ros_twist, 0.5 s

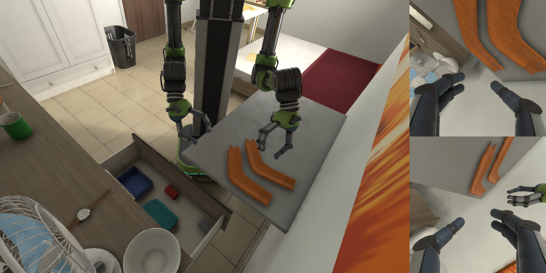R 588 -90 978, 60 67 -43, -37 72 59, 46, tips 0 -32 146, 12 31 147, -12 31 146. L 650 144 980, 62 -44 -65, 19 89 -42, 46, tips 0 32 146, 12 -31 147, -12 -31 147. Base. Camera 1072 -115 1487, -68 6 -73, 1 100 7

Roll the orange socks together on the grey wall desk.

right_twist: {linear: {x: -0.010, y: 0.058, z: -0.010}, angular: {x: -0.42, y: 0.00, z: 0.49}}
right_gripper: {position: 0.046}
right_thumb: {thumb_x: 0.000, thumb_y: 0.000, thumb_z: 0.000}
right_index: {index_x: 0.000, index_y: 0.000, index_z: 0.000}
right_middle: {middle_x: 0.000, middle_y: 0.000, middle_z: 0.000}
left_twist: {linear: {x: 0.041, y: -0.008, z: -0.013}, angular: {x: 0.26, y: 0.11, z: -0.25}}
left_gripper: {position: 0.045}
left_thumb: {thumb_x: 0.000, thumb_y: 0.000, thumb_z: 0.000}
left_index: {index_x: 0.000, index_y: 0.000, index_z: 0.000}
left_middle: {middle_x: 0.000, middle_y: 0.000, middle_z: 0.000}
cmd_vel: {linear: {x: 0.000, y: 0.000}, angular: {z: 0.000}}
